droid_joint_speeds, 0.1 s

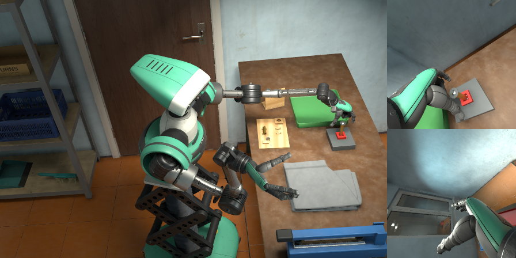R joints 63 1 16 126 -11 -96 101, 515 -365 565, 96 23 17, 28 -88 -39, 96, tips 15 -12 123, 21 106 124, 4 106 125, -13 107 122, -28 104 102. L joints 65 36 -35 56 33 -67 27, 696 406 121, 2 0 -100, -93 -36 -2, 59, tips 15 4 124, 16 -96 125, 6 -44 74, -10 -40 66, -22 -39 60. Torso joints 270. Base. Camera 565 -1276 1574, -26 70 -67, 96 26 -10

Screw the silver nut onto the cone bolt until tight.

[0.00, 0.00, 0.00, 0.00, 0.00, 0.00, 0.00, 0.00, 0.000, 0.000, 0.000, 0.000, 0.000, 0.000, 0.000, 0.000, 0.000, 0.000, 0.000, 0.000, 0.000, 0.000, 0.000, -0.07, 0.28, 0.15, 0.44, 0.25, -0.29, -0.23, 0.53, 0.000, 0.000, 0.000, 0.000, 0.046, -0.003, 0.000, 0.000, 0.000, 0.000, 0.000, 0.000, 0.000, 0.000, 0.000, 0.000, 0.000, 0.000, 0.00]
